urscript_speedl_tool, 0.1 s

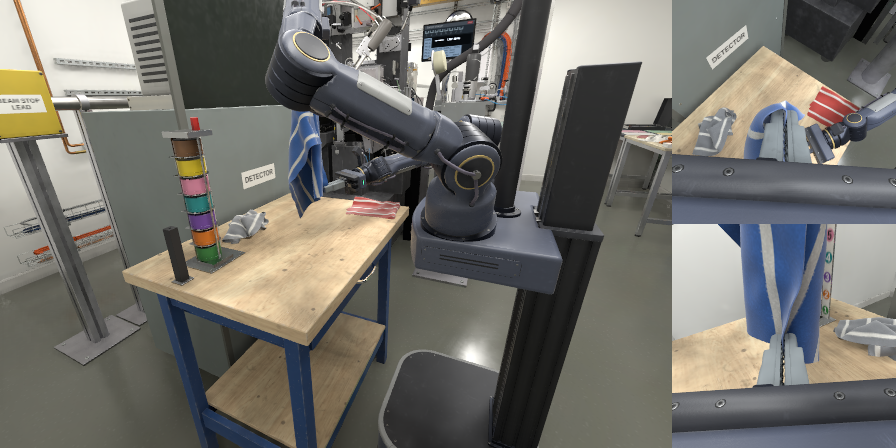R -39 260 960, -83 14 -55, -55 0 83, 2. L -76 -91 944, -8 67 74, 99 -1 12, 2. Base. Camera 1247, -1 37 93, 100 3 0

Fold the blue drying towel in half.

speedl(in_tool([0.004, -0.009, 0.001, 0.00, 0.00, 0.00]), a=5) # right
rq_move(255) # right
speedl(in_tool([-0.003, 0.004, -0.008, 0.03, 0.05, 0.02]), a=5) # left
rq_move(255) # left
set_base([0.000, 0.000, 0.00])
